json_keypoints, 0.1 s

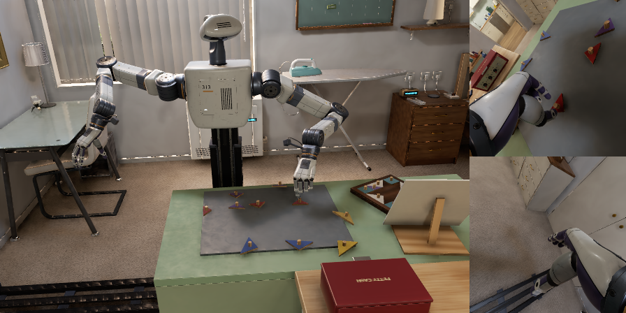R 321 -519 1021, 0 0 -100, 77 -64 0, 96, tips 15 -12 123, 21 106 124, 4 106 125, -13 107 122, -28 104 102. L 410 327 907, 0 1 -100, -92 40 0, 13, tips 15 -27 125, 15 -66 126, 6 -44 74, -9 -40 66, -22 -39 59. Base. Camera 1745 164 1684, -91 -6 -42, -4 100 -4
{"right": {"points": [320.4, -519.3, 1141.1, 275.9, -482.1, 1021.0, 365.1, -556.3, 1021.1], "thumb": [14.9, -12.1, 123.1], "index": [21.1, 105.7, 124.2], "middle": [4.0, 106.3, 125.3], "ring": [-12.5, 106.7, 121.6], "little": [-28.1, 104.4, 102.2]}, "left": {"points": [409.7, 326.0, 1026.8, 395.1, 333.3, 906.8, 424.9, 320.2, 906.8], "thumb": [15.0, -27.3, 124.5], "index": [15.2, -65.8, 125.8], "middle": [6.5, -43.9, 73.9], "ring": [-9.5, -40.1, 65.6], "little": [-21.6, -39.2, 59.2]}, "base": [0.0, 0.0, 0.000]}

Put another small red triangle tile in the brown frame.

{"right": {"points": [320.1, -519.7, 1141.1, 275.8, -482.5, 1021.0, 365.0, -556.6, 1021.1]}, "left": {"points": [408.9, 326.9, 1026.6, 394.2, 333.5, 906.5, 424.5, 320.1, 906.6], "thumb": [15.1, -26.8, 124.5], "index": [15.1, -66.1, 125.8], "middle": [6.4, -43.8, 73.7], "ring": [-9.5, -40.2, 64.8], "little": [-21.3, -39.2, 58.4]}, "base": [0.1, -0.2, 0.000]}
